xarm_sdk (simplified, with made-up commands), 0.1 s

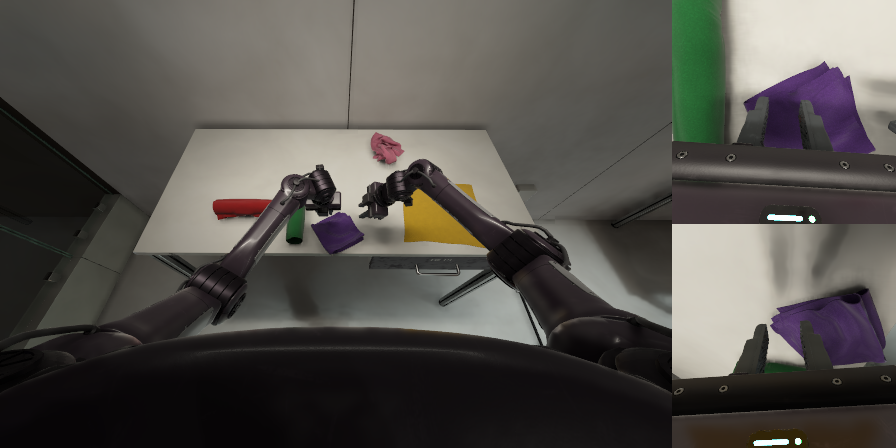R 604 -96 959, 23 39 -89, -97 0 -25, 32. L 594 39 969, 27 0 -96, 1 -100 0, 31. Base. Head 0 58. Camera 127 -1 1641, 52 0 -85, 0 -100 0
right.set_servo_cartesian([603.9, -96.0, 959.3, -164.3, 22.4, -83.7])
right.set_gripper_position(247)
left.set_servo_cartesian([593.9, 39.2, 968.8, 180.0, -15.8, 0.6])
left.set_gripper_position(237)
base.move(0.0, 0.0, 0.0)
head.move(0.0, 58.1)

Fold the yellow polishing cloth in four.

right.set_servo_cartesian([592.7, -110.9, 972.0, -164.9, 18.0, -84.8])
left.set_servo_cartesian([585.3, 57.1, 982.3, 179.9, -15.2, -7.2])
base.move(-0.1, 0.0, 0.0)
head.move(0.0, 58.0)
